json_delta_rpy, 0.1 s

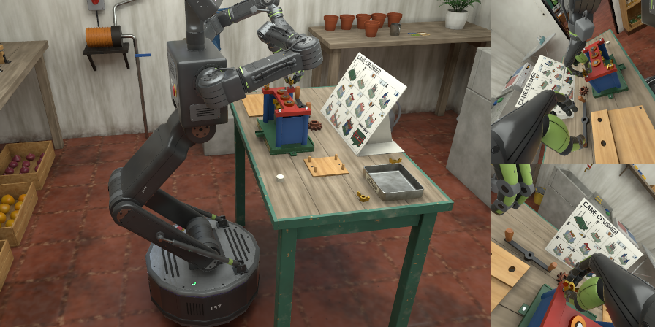R 412 64 1000, -1 -1 -100, 99 -12 -1, 12, tips 15 32 124, 24 59 125, 6 60 126, -10 43 56, -22 42 51. L 437 264 1060, -1 0 -100, -29 96 0, 45, tips 15 -17 124, 24 -77 125, 6 -77 125, -10 -40 66, -21 -39 59. Base. Camera -245 -1541 1615, 24 83 -50, 96 -28 0

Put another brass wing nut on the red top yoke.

{"right": {"position": {"x": -0.6, "y": -0.1, "z": -2.6}, "grip": 0.00}}
